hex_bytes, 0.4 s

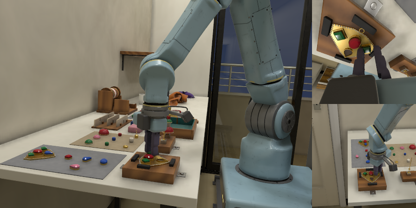R 4 209 637, 1 100 0, -55 0 83, 19. Camera 253, 1 14 99, 100 -5 0

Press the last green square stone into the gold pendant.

8007F87A58008008009E7
